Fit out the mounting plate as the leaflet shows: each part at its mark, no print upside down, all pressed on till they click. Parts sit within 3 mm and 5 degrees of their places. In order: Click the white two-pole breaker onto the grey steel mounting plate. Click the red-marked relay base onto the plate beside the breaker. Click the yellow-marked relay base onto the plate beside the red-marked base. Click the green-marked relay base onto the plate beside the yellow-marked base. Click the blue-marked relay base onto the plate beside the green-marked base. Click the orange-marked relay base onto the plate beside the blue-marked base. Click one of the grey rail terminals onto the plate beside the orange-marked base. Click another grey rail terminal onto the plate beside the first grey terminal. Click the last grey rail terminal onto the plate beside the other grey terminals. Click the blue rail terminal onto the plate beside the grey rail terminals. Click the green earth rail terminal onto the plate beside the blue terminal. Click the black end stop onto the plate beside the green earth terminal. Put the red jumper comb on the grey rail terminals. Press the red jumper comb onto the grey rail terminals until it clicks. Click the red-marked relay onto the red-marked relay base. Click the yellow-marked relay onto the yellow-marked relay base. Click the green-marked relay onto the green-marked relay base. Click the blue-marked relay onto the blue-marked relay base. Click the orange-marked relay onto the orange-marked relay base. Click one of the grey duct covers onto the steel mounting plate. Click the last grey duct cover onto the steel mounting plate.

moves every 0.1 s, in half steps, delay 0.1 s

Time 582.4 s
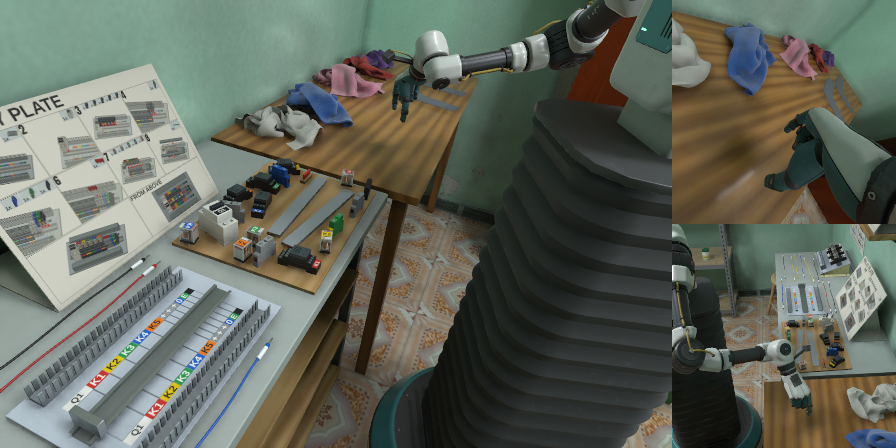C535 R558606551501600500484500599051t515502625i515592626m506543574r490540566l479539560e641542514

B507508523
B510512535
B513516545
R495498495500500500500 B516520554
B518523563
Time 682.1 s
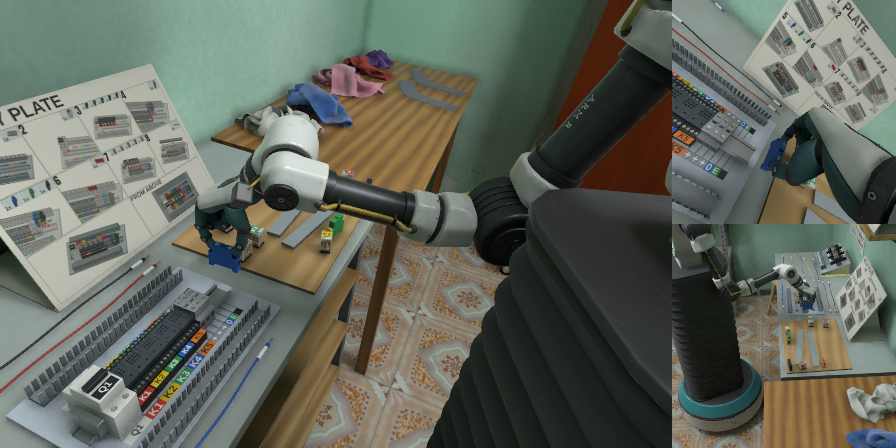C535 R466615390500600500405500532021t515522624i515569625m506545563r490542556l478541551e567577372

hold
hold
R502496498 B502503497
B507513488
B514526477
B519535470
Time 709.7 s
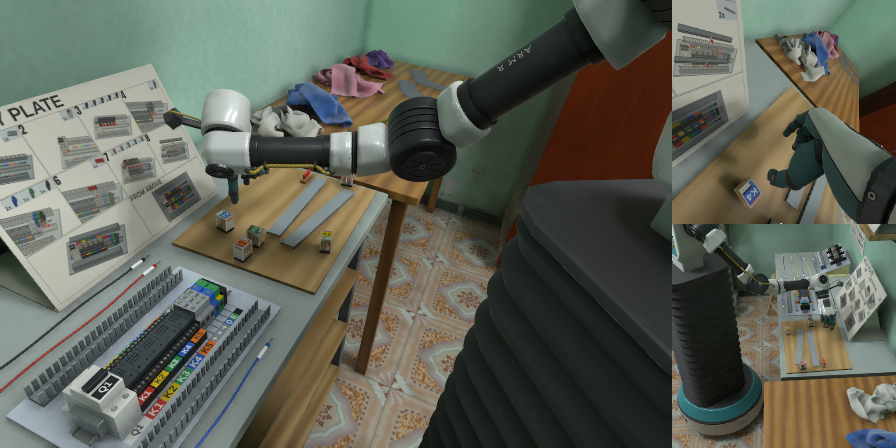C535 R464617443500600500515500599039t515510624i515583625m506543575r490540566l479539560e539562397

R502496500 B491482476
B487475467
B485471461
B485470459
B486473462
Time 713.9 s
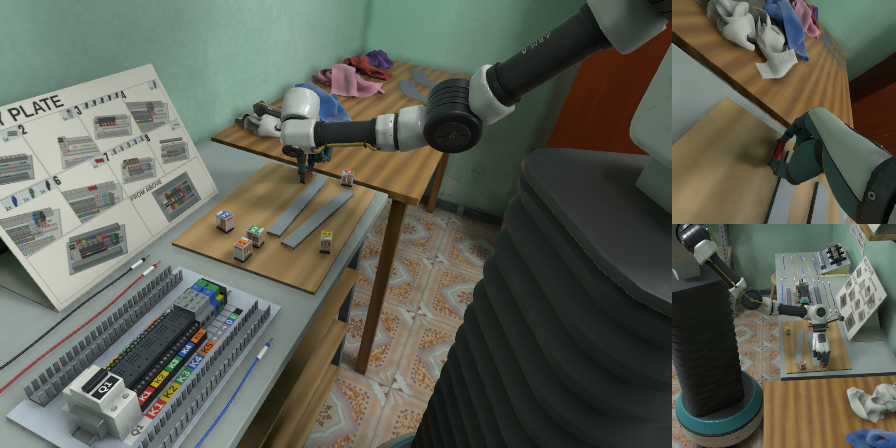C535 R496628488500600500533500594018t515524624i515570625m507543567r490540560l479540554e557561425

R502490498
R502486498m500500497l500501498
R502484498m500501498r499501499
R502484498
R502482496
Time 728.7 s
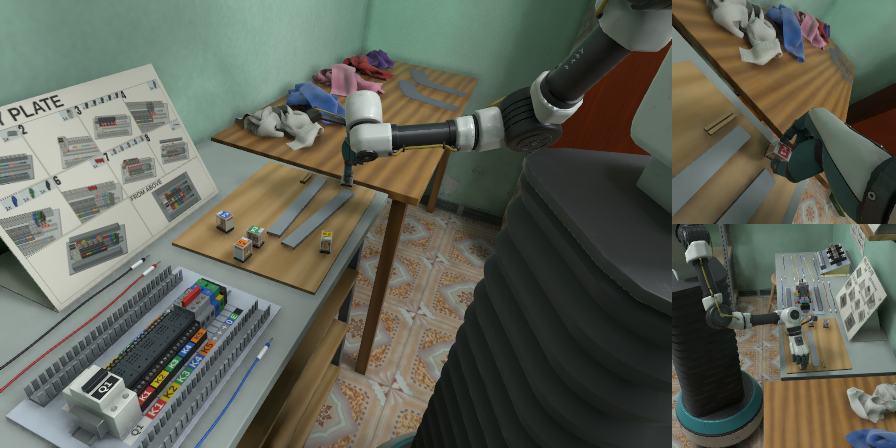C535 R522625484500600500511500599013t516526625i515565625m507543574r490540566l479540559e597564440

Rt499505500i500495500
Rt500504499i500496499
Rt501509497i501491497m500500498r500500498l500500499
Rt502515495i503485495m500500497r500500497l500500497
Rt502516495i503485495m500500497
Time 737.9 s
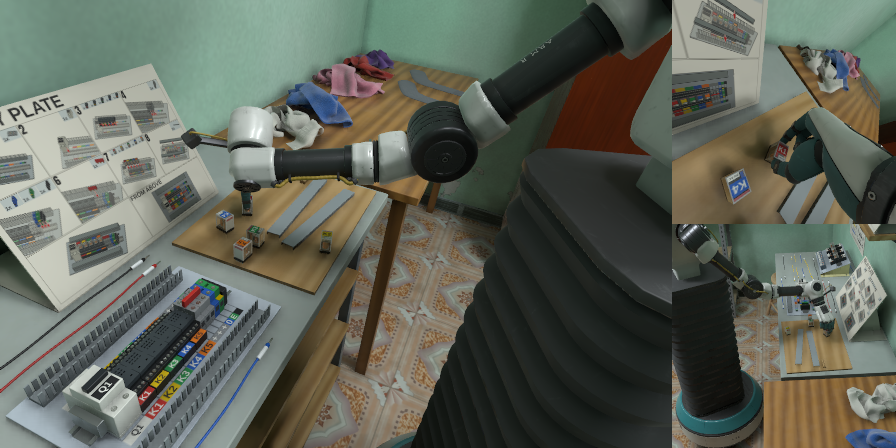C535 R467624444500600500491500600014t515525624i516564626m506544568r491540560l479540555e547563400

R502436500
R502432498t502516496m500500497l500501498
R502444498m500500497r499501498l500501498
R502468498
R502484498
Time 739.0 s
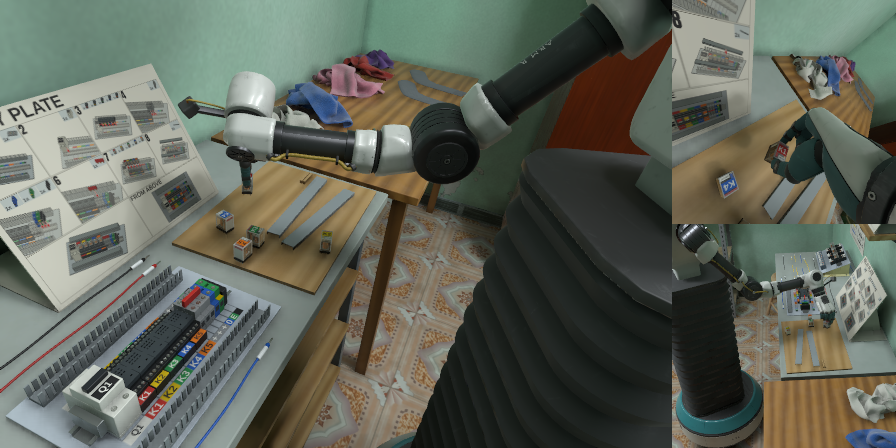C535 R467611444500600500491500600014t515525624i515563626m506545563r490543556l478541551e548564401

B515532499
B520541499
B524549499
B526554499
B527557499
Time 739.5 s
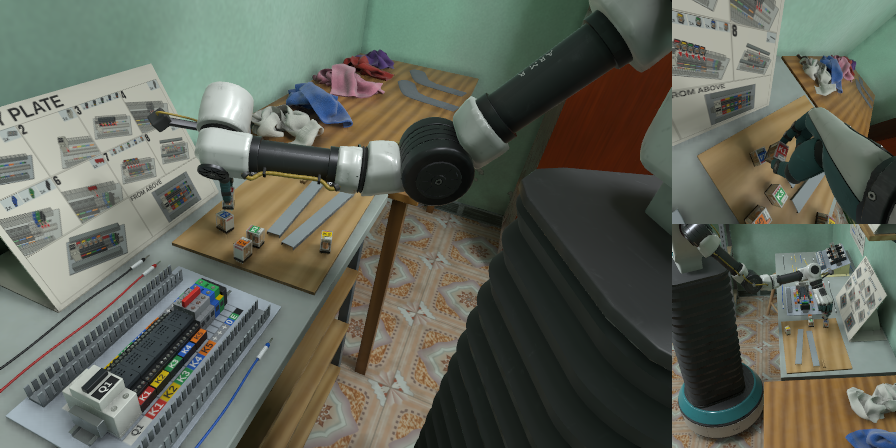C535 R459610425500600500491500600014t515525624i515563626m506545563r490543556l478541551e540564381

B528558499
B527555499
B525552499
B521545499
B517537500
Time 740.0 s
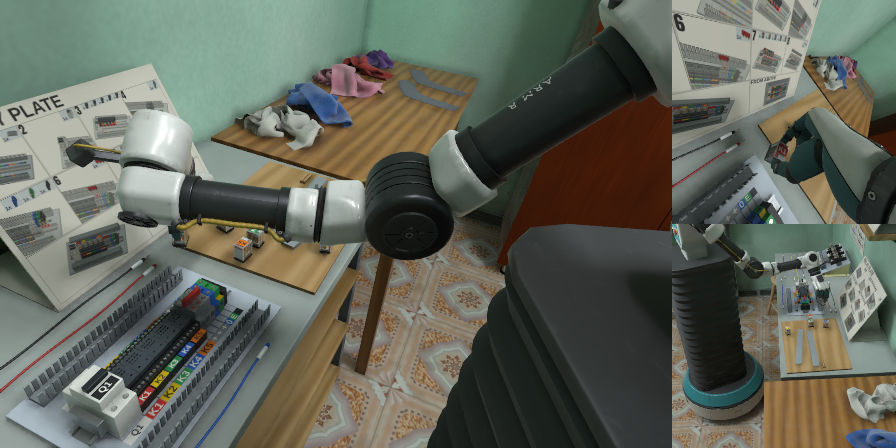C535 R445610394500600500492500600014t515525624i515563626m506545562r490543556l478541551e527564351

B513527500
B508516500
hold
hold
hold
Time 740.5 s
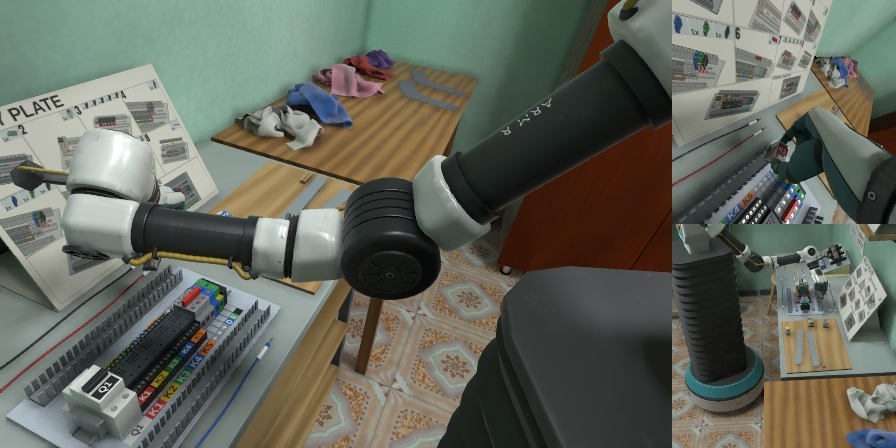C535 R440610381500600501492499600014t515525624i515563626m506545562r490543556l478541551e522564339

hold
R499494492500500500500
hold
R500496496
hold
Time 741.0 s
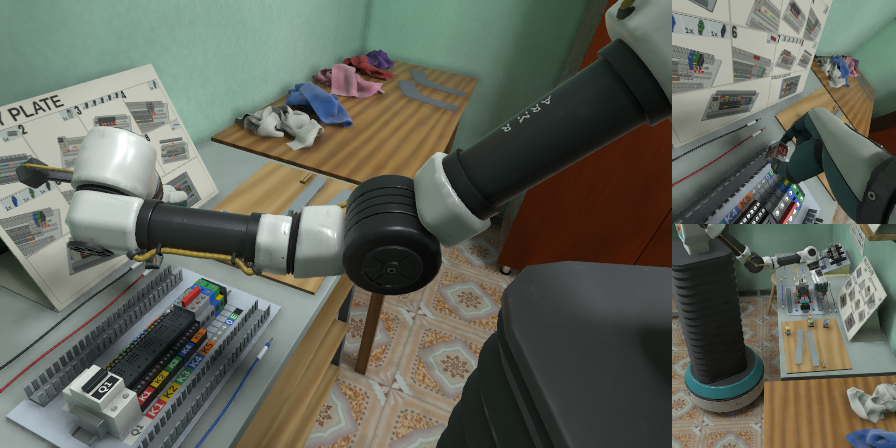C535 R440610382500600500492500600014t515525624i515563626m506545562r490543556l478541551e522564339

hold
hold
hold
R502496486500492500500
R503496472500484500500
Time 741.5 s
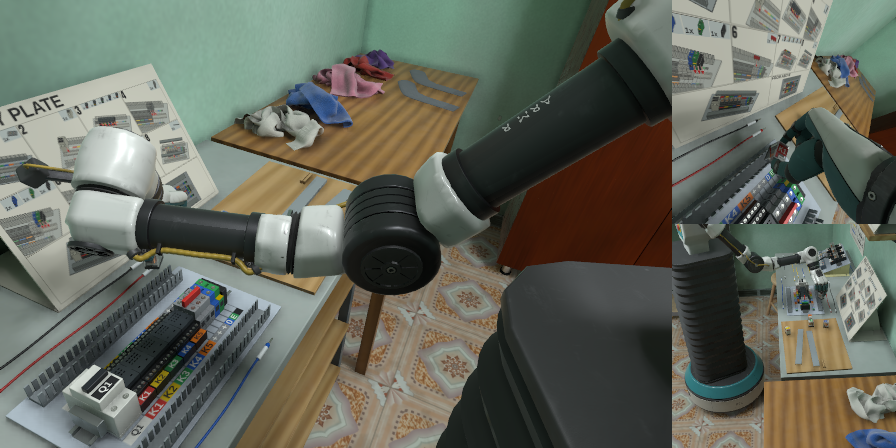C535 R440611382500600500492500600014t515525624i515563626m506545562r490543556l478541551e522564339

R508496447500468500500
R511496425500452502500
R512496403500438502500
R514496385500426500500
R515496377500422500500
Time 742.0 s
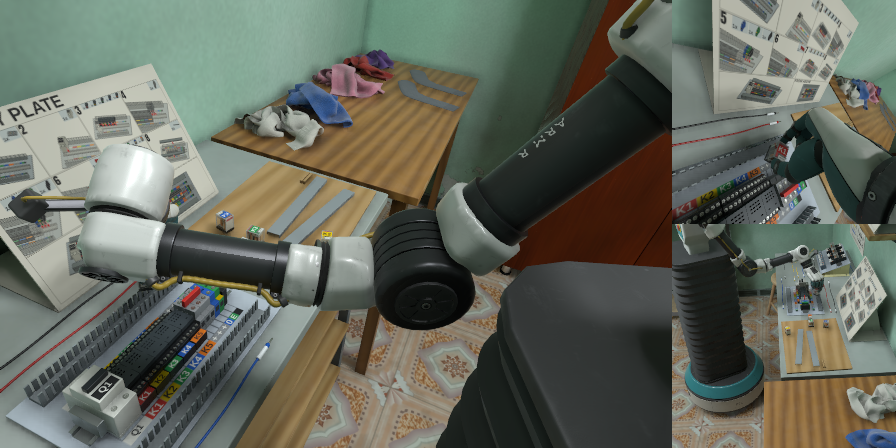C535 R442610368500600500460500592014t515525624i515563626m506545562r490543556l478541551e531571332

R514498379500422502500
R511500393500430502500
R509506410500442502500
R506512436500458502500
R505516460500474500500
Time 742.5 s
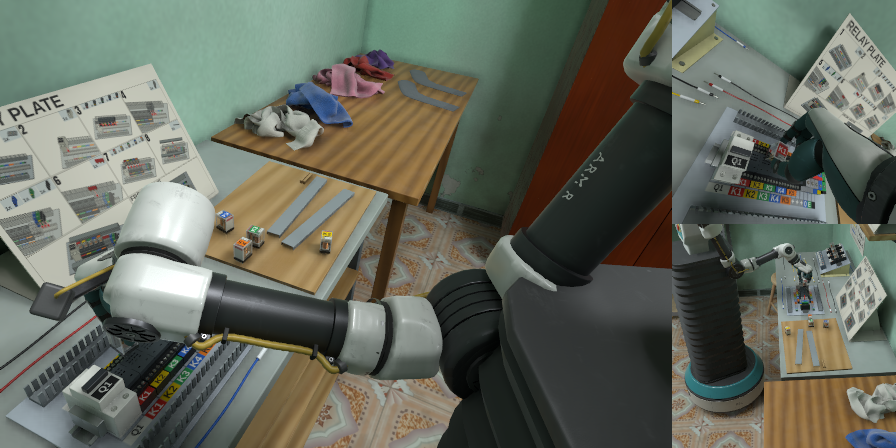C535 R445611340499600500414499551014t515525624i515563626m506545562r490543556l478541551e544576318

R504510482498488500500
R503504492498496500500
hold
hold
hold
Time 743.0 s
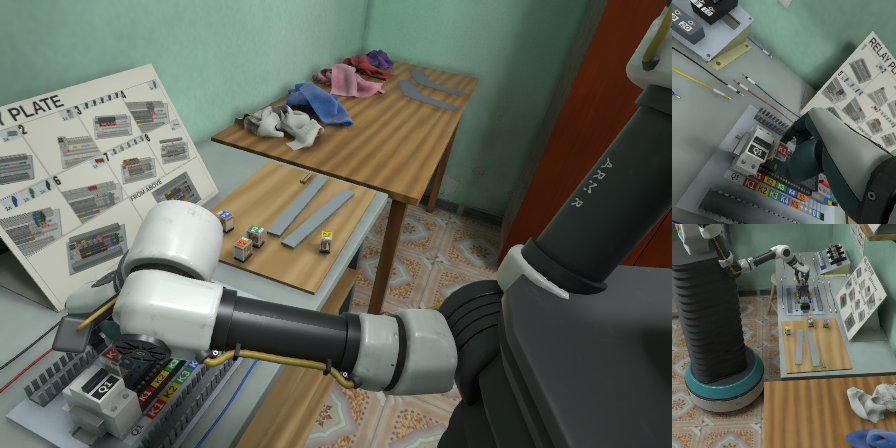C535 R445614335499600499408500540014t515525624i515563626m506545562r490543556l478541551e547577316

hold
R500498500
R500502500498500502500
R500506500
R502510500
R502506500
hold
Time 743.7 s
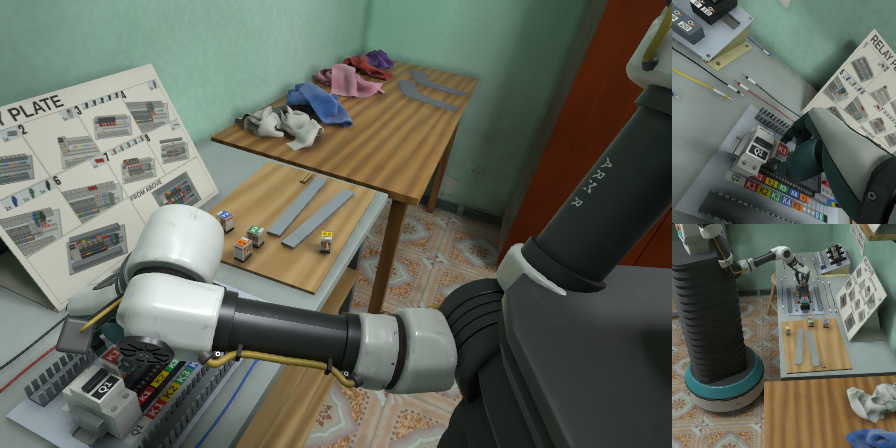C535 R445615335498600498408499540014t515525624i515563626m506545562r490543556l478541551e547577317

R502504498
hold
hold
R504504500
R506504503
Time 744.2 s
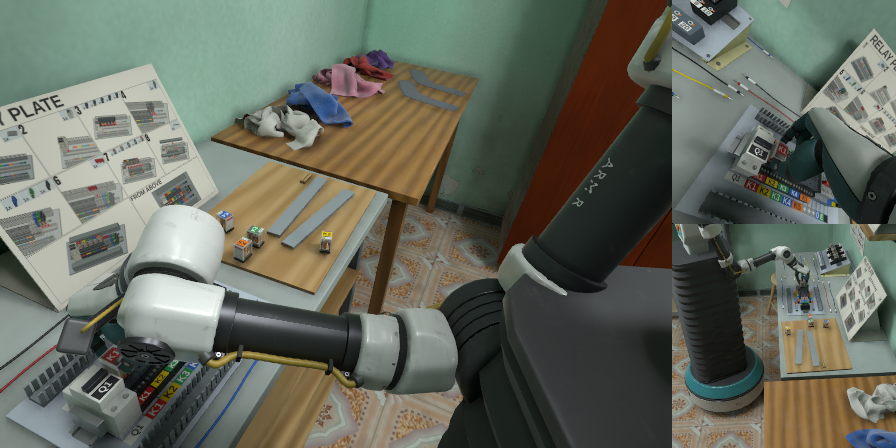C535 R445615335498600498408499540014t515525624i515563626m506545562r490543556l478541551e547577317

R506502503
R506504503
R506504503
hold
R506504501
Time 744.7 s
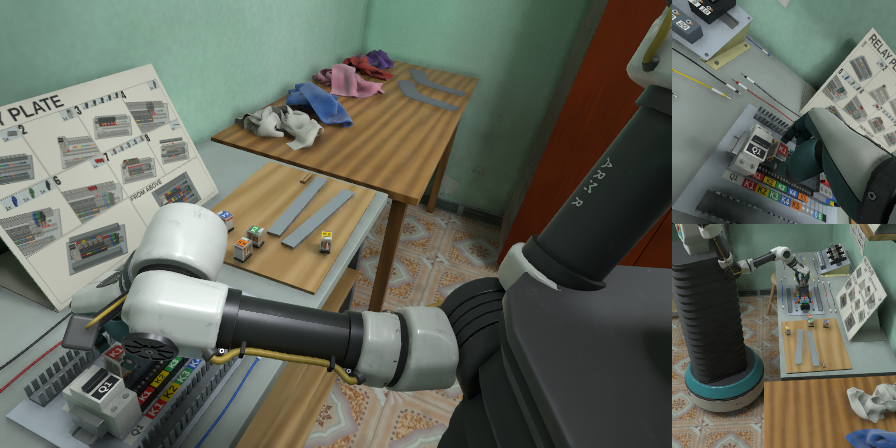C535 R445615336498600498408499540014t516526624i515563626m506545562r490543556l478541551e547577318

R506504501
R504504498
R502504496
R501504494
R497500494
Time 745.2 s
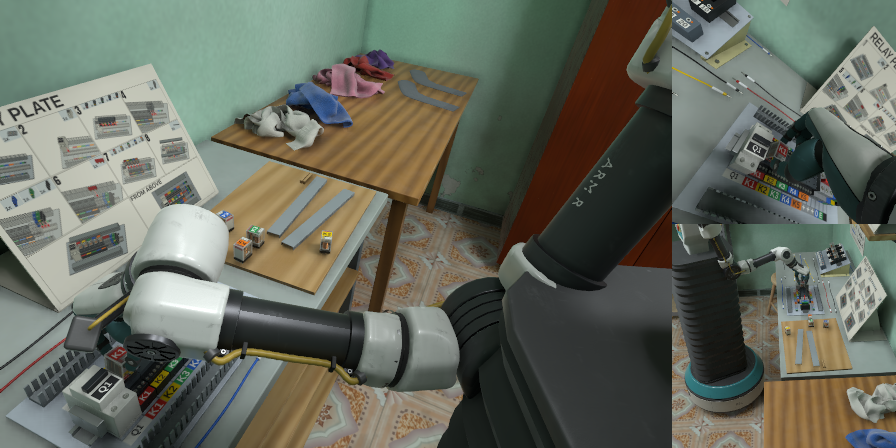C535 R446616336498600498408499540014t516525624i515563626m506545562r490543556l478541551e548577318

hold
R500496496
hold
hold
hold
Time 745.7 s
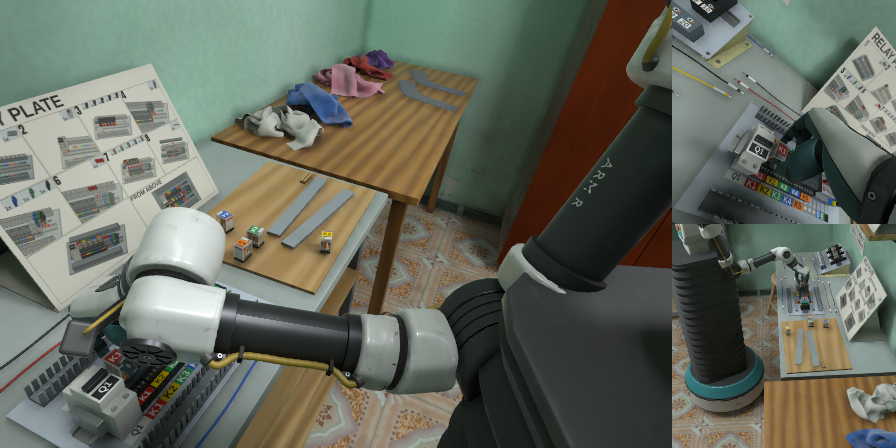C535 R445616335499600498408499540014t516525624i515563626m506545562r490543556l478541551e547577317

hold
hold
hold
R500496498
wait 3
R500504498t502522493i504478491
R500512498t502524492i504476490
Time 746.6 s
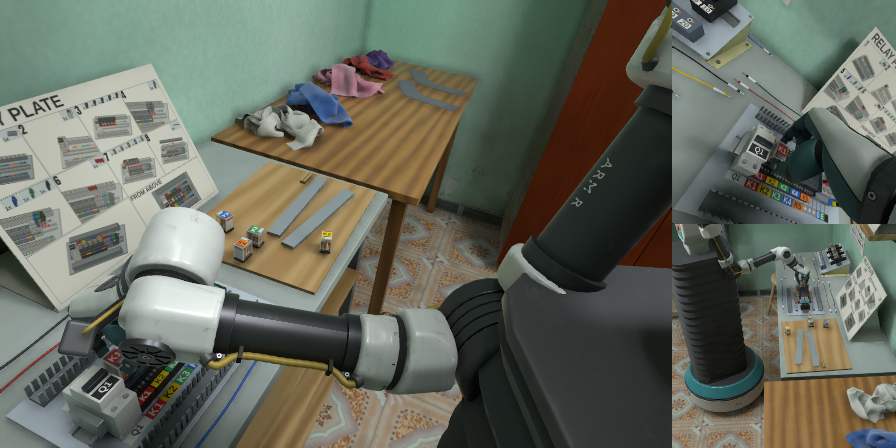C535 R445616335499600498408499540014t516525624i515563626m506545562r490543556l478541551e547577317

R502518498
R502522498i503477491
R504522498
hold
hold
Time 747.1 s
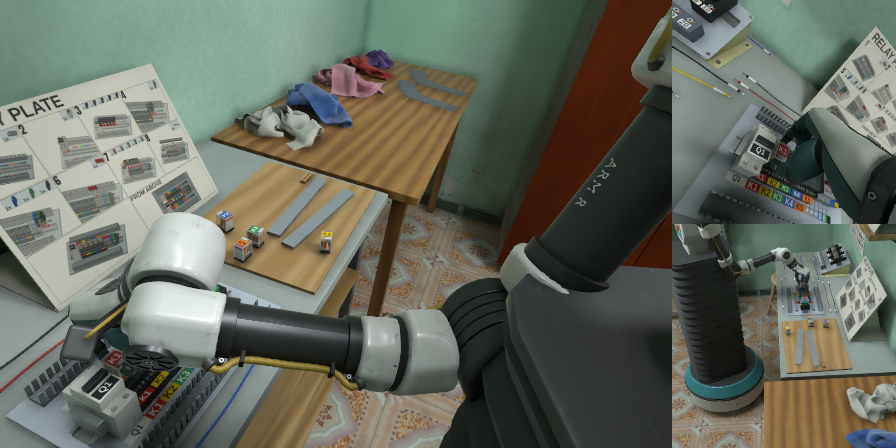C535 R445617335497600498408498540014t515525624i515562625m506545562r490543556l478541551e547577317

R502514498t501513497i502489496
R502508498t500501500i500500501
R502502498t500498500i500502500
R504496500t500496500i500504500
R509486507500504500500t500490500i500512499m500500502r500499502l500499502
R518476518500508500500t500484500i500521499m500497504r500497503l500499504
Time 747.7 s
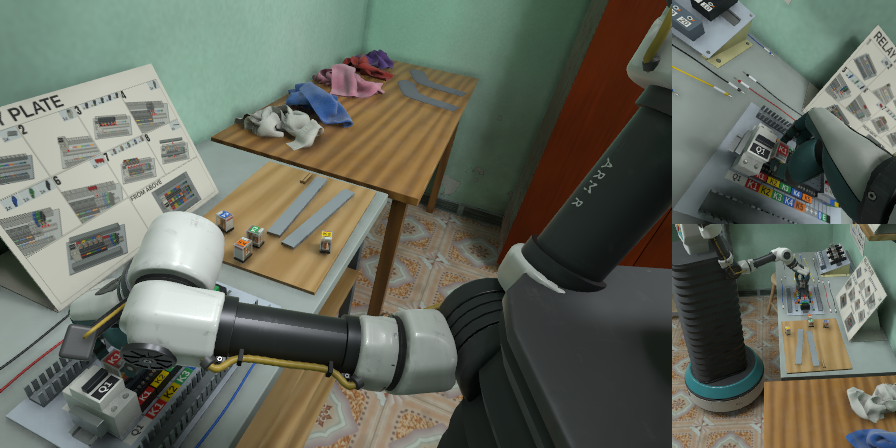C535 R445617335499600498408499540018t515522624i515565625m506545562r490543556l478541551e547577317

R534474538500516500500t500490500i500516500m500498507r500498506l500499503
R549478560500526500500i500507500m500499507r500499504l501499505
R565486580500534498500m500501506
R576494594500540498500m500501504r500500502l501499504
R581498600502544498500m500501503r500500502l500500502
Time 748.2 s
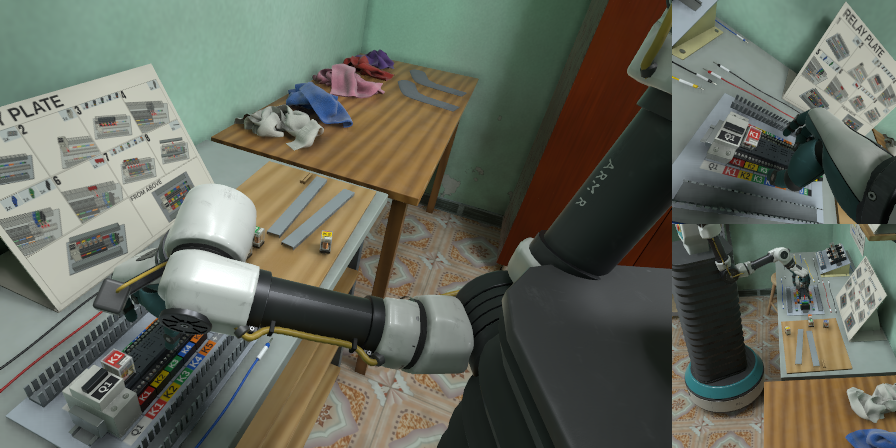C535 R454613347498600498417500555039t515509624i515584625m506543571r490540562l479540557e554579324

R581498602502544498500r500500502l500500501
R581496602500544498500m500500501r500500502
R581496602500544498500r500500502
R583498602500544498500r500500502
R581498602502544498500
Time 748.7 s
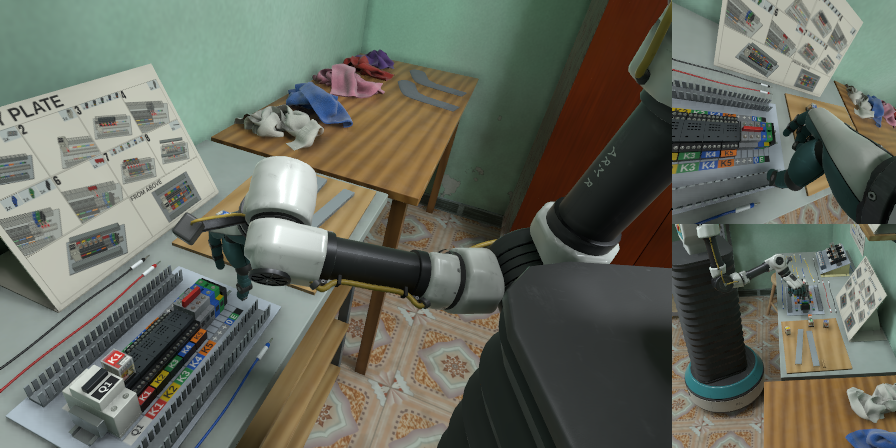C535 R475613374499600499444500583040t515509624i515584625m506544574r490540565l479539559e569578347

R581496602502544498500
R581496602502544498500
R581496600500544498500
R577498598500542498500
R566504586500538498500
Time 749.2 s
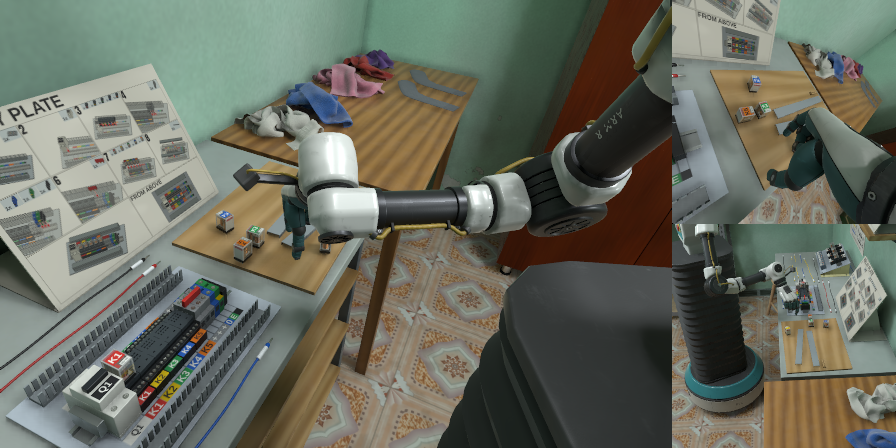C535 R496613401499600500479500598040t515509624i515584625m506544574r490540566l479539559e583563377

R554514571502532498500
R539520549502522498500
R525522529500514498500
R511512513
R504504504500502500500
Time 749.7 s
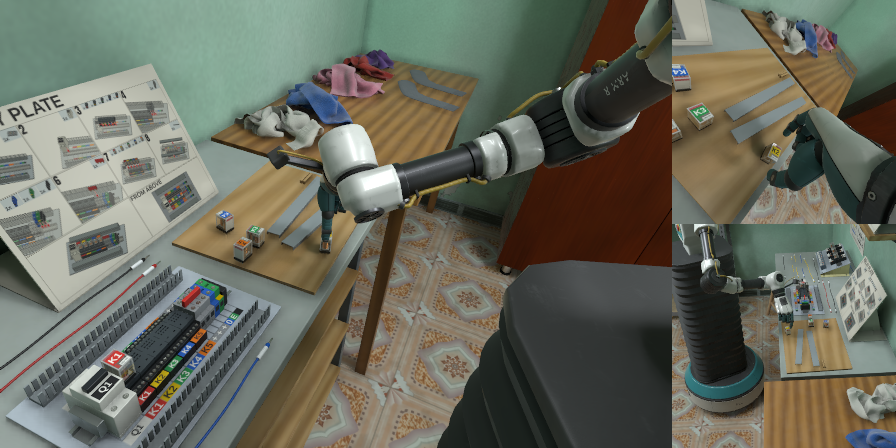C535 R509617417500600500504500600040t515509624i515584625m506544574r490540566l479539559e587548391

hold
hold
hold
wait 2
R496498496
hold
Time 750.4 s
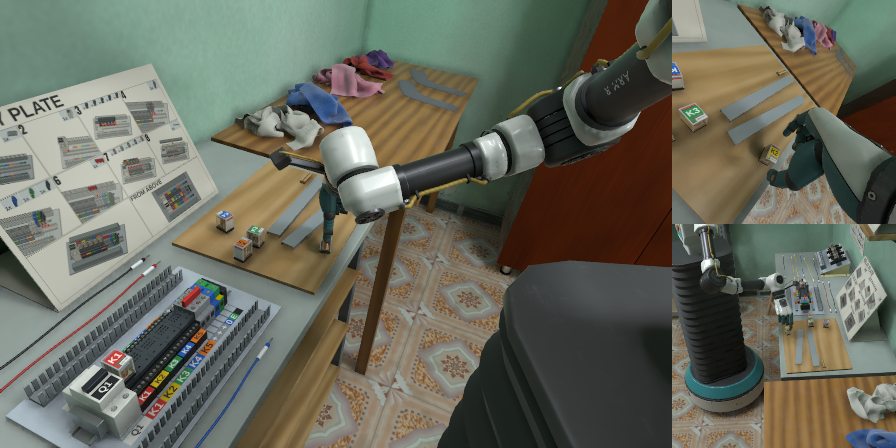C535 R510618418500600500505500600040t515509624i515584625m506544574r490540566l479539559e587548391

R496496498
hold
hold
hold
R500506498t500512500i500487500
R500514498
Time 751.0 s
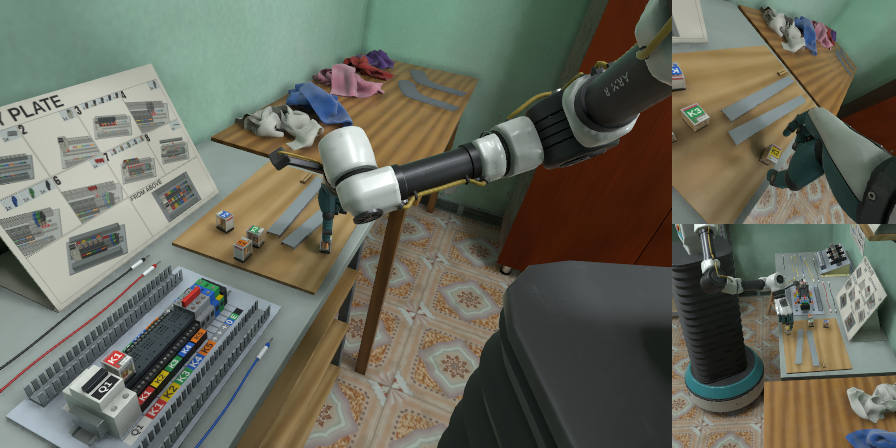C535 R509618418500600500504500600039t515510624i515583625m506544574r490540566l479539559e587549391

R500524498t500511500i500488500
R500528498t500509500i500489500
R500526498t500508500i500489500
R498518498t500509500i500490500
Rt500500499i500498499
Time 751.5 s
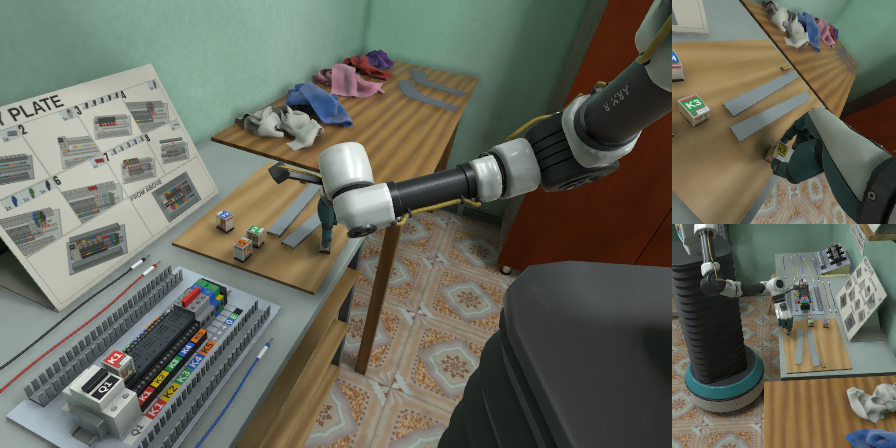C535 R509624418500600500505500600015t515525624i515565626m506544574r490540566l479539559e587555385

Rt501506498i502492497m500500498r500500498l500500499
R500502498500502500500t502512497i503486495m500500497r500500497l501500497
Rt501514497i502485496m500500497r500500497
Rt501515497m500500497r500500497l501501497
Rm500500497r500500497
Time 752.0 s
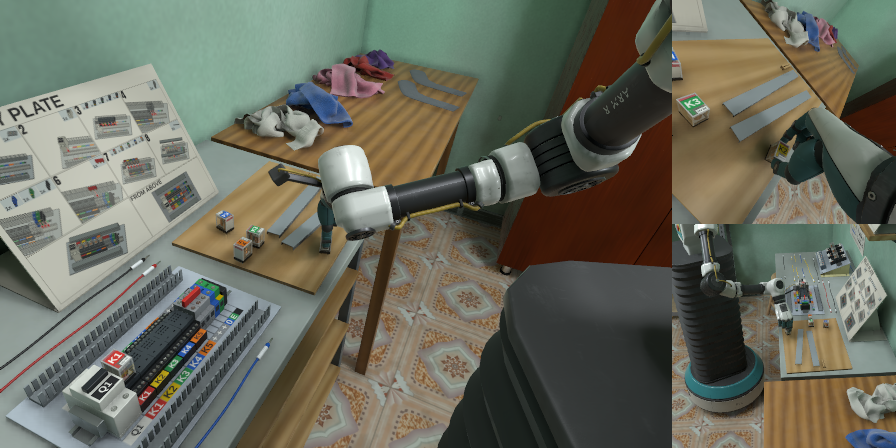C535 R509625418500600500505500600014t515525624i515564625m506544571r490540563l479539556e587556384

Ri502485495m500500497r500500497l500500498
R497494494500498500500m500500497r500500497l500500498
R490484485500494500500
R477464469500488500500m500500497r500501497l500501498
R461442451500480500500
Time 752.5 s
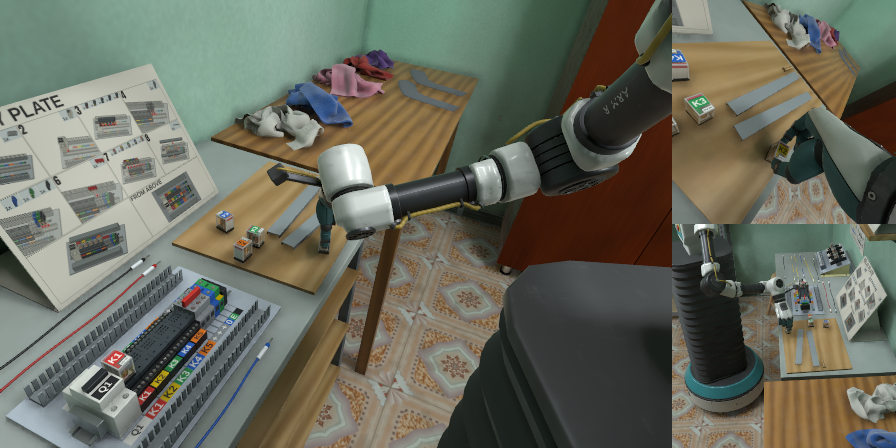C535 R508623416500600500502500600014t515525624i515564625m506544567r491540559l479540553e587556384

R445432433500470500500t502515496m500500497l500501498
R431430417500462500500r499501499
R424446406500458500500
R421466400500456500500m500501499r499502499
R421484400500456500500
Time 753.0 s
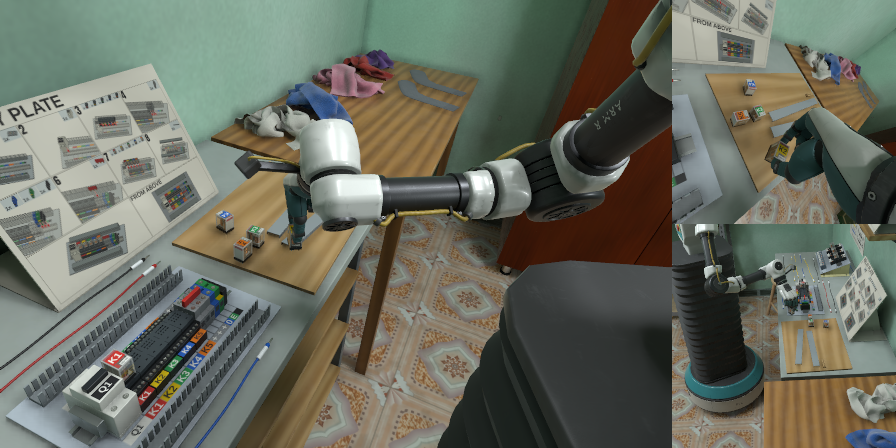C535 R493608397499600500472500596014t515525624i515564625m507544564r490542556l478541551e582563378

R419492400500456500500
R419496402500456500500
R421498402500456500500
R423498400500454500500
R421498400500454500500
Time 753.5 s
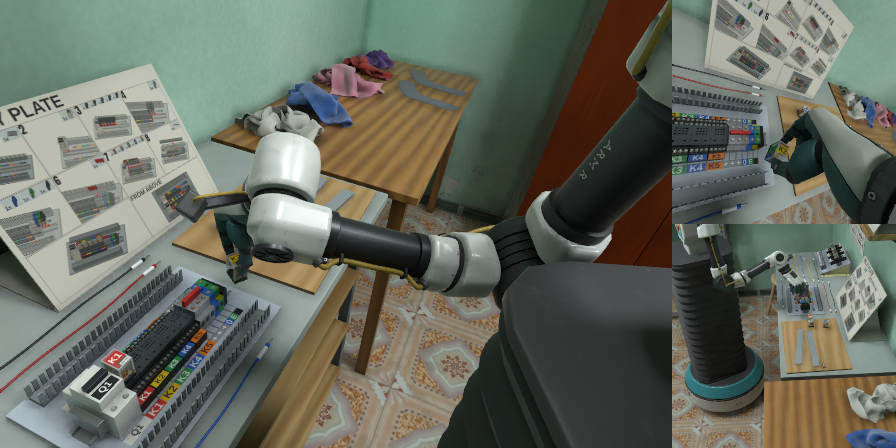C535 R472607372500600500438500578014t515525624i515564625m507545563r490543556l478541551e567578349

R421498400500456502500
R423498402500456502500
R430508409500460502500
R441522422500464502500
R457532440500474500500
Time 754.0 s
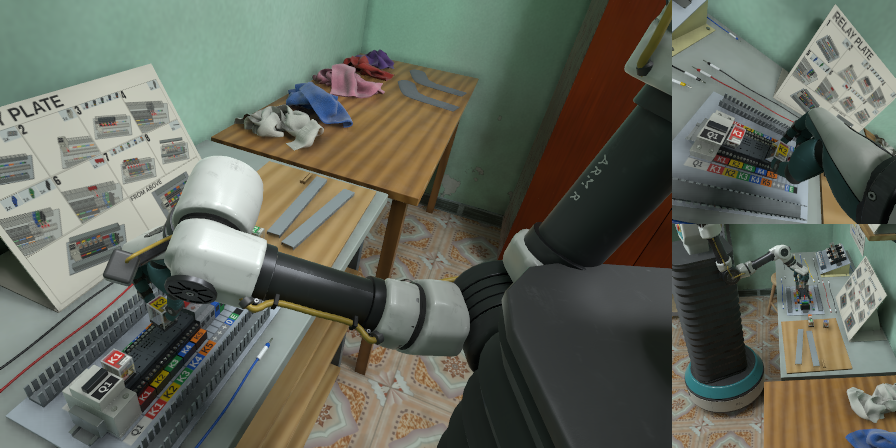C535 R453608348500600500413500550014t515525624i515564625m507545563r490543556l478541551e552579327

R472530462500484500500
R486522480498490502500
R495510491
hold
hold
